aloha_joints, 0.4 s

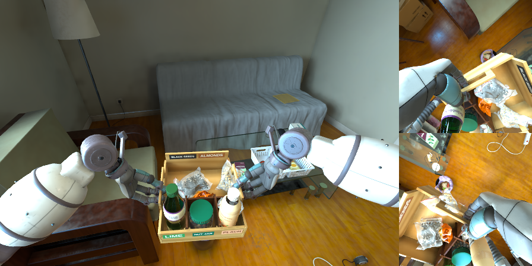R joints 79 51 -80 111 93 -71 132, 572 -65 1004, -21 86 -48, 9 -47 -88, 4, tips 21 52 151, 30 75 154, 5 78 154. L joints 25 49 -14 126 72 -94 145, 517 197 1007, 19 -86 -47, 11 -46 88, 6, tips 22 -49 152, 30 -74 153, 6 -76 154. Torso joints 546. Base. Head 8 36. Camera 145 13 1541, 80 11 -59, 14 -99 0
[0.432, 0.848, -0.248, 2.203, 1.260, -1.647, 2.538, 0.05, 0.022, -0.049, 0.152, 0.030, -0.074, 0.153, 0.006, -0.076, 0.154, 1.382, 0.895, -1.391, 1.934, 1.619, -1.245, 2.311, 0.03, 0.021, 0.052, 0.151, 0.030, 0.075, 0.154, 0.005, 0.078, 0.154, 0.546, 0.000, 0.000, 0.000, 0.141, 0.627]

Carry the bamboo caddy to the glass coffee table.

[0.419, 0.856, -0.230, 2.208, 1.269, -1.639, 2.537, 0.00, 0.025, -0.074, 0.141, 0.029, -0.053, 0.144, 0.006, -0.063, 0.148, 1.384, 0.902, -1.386, 1.931, 1.634, -1.251, 2.308, 0.00, 0.027, 0.078, 0.139, 0.029, 0.056, 0.147, 0.005, 0.065, 0.149, 0.547, 0.007, -0.004, 0.004, 0.141, 0.627]
